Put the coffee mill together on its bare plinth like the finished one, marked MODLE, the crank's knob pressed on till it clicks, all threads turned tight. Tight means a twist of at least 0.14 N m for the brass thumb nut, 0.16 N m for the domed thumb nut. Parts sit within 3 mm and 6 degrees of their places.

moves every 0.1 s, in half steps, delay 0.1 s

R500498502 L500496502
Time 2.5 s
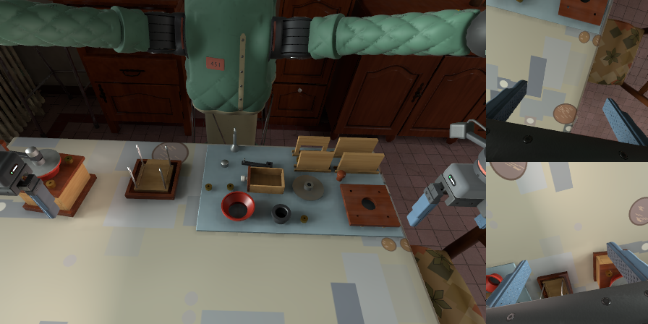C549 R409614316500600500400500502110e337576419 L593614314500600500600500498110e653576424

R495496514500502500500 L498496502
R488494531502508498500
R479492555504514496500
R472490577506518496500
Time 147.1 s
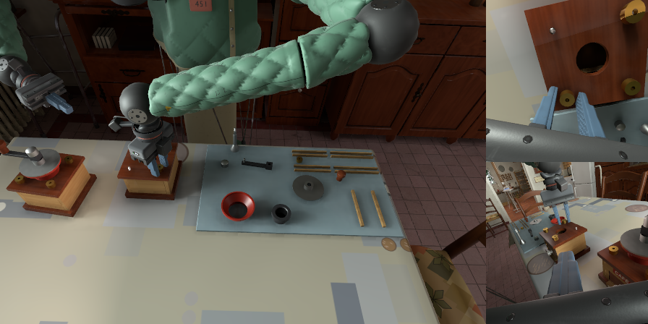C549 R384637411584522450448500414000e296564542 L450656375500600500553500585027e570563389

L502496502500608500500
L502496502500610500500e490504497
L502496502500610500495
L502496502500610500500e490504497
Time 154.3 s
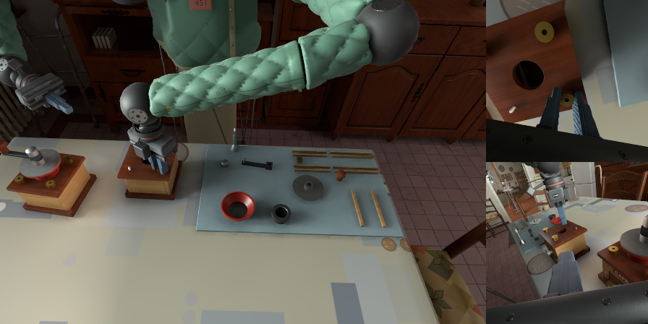C549 R384637411584522450448500414000e296564542 L450656375500600500579500439018e570563389

L500496502500612500500
L502496502498610500500e492500498
L502496504498610500500
L502496502500612500500
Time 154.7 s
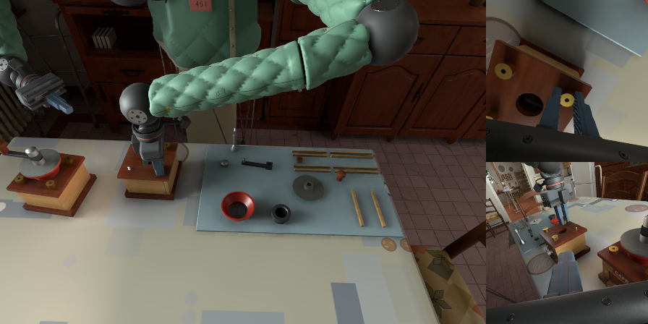C549 R384637411584522450448500414000e296564542 L450656375500600500510500401018e570563389

L502496502500612500500e490506497
L502496502498608500500
L502496502498608500500e488504497
L502496502500610500500
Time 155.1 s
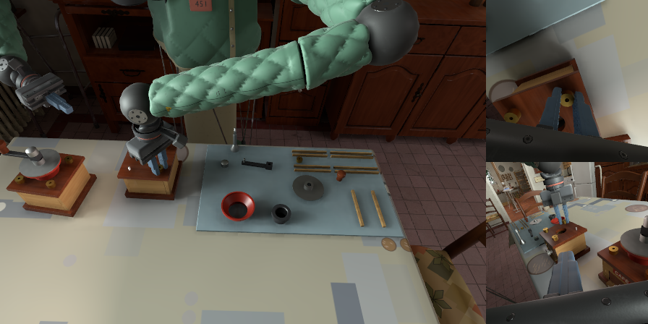C549 R384637411584522450448500414000e296564542 L450656375500600500433500426018e570564389

L502496502500612500500e488502497
L502496502498610500500
L502496502498610500500e490504497
L502496502500608500500
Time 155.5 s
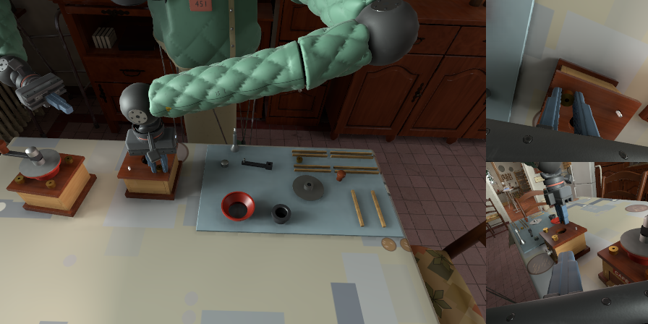C549 R384637411584522450448500414000e296564542 L450656375500600500400500500018e570564389

L502496502500610500500e488504497
L502496502500608500500
L502496502500608500500e490502497
L502496502498600500500
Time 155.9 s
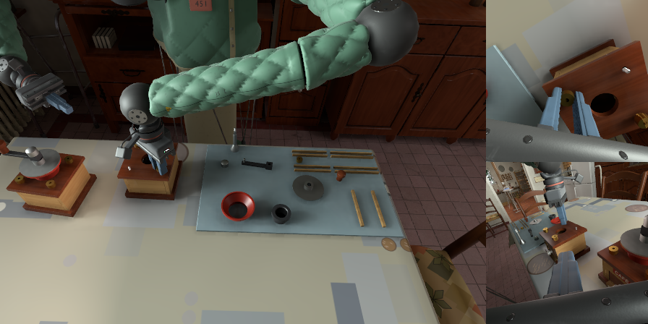C549 R384637411584522450448500414000e296564542 L450656375500600500433500574018e570564389

L502496502498562500500
L502496502500522500500
hold
hold
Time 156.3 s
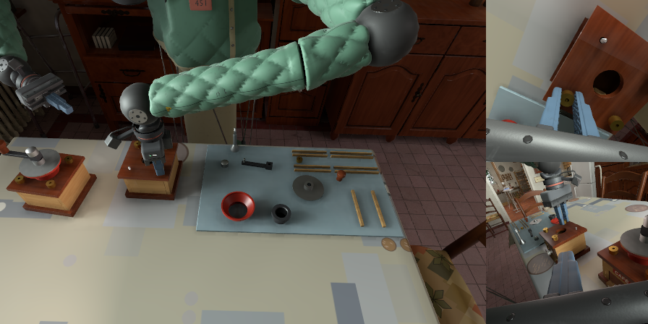C549 R384637411584522450448500414000e296563542 L450656375500600500475500597018e570564389

L502496502500500500518
hold
hold
hold
L502494502
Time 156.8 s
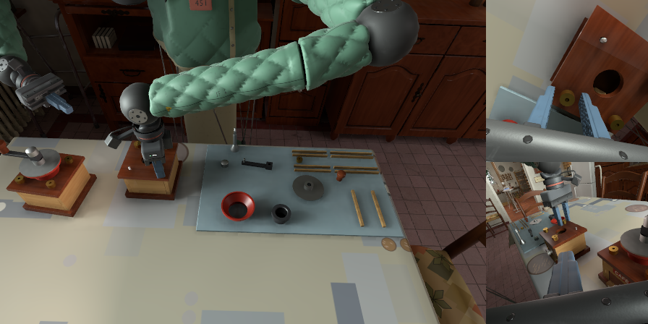C549 R384637411584522450448500414000e296563542 L450656375500600500475500597036e570564389

L506482504500498500500
L512468507500496500500
L527466511500490500500e518480507
L545476516500484500500e533482512
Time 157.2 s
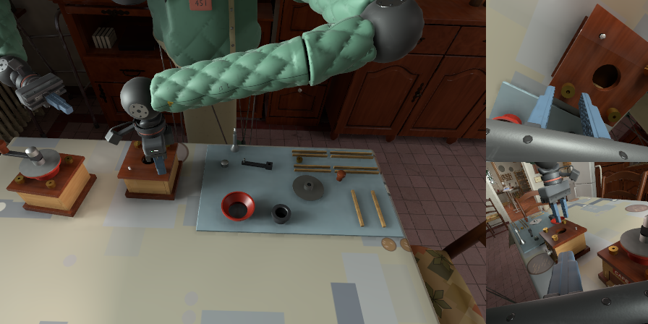C549 R384637411584522450448500414000e296563542 L452652376500600500472500596036e572562389

L563494521500478500500e551492517
L579506526500472500500e563502521
L591514529500468500500e577504528
L598520531500464500500e584506535
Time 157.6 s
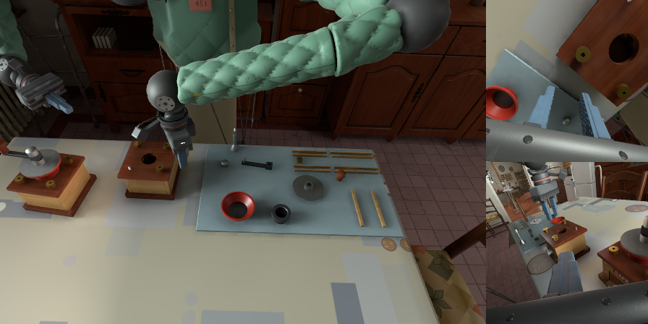C549 R384636411584522450448500414000e296564542 L466651380500600500455500589036e584559393

L598520533500464500500e584508539
L600520535500464500500e582510542
L600520533500464500500e587510549
L600520533500464500500e585512553
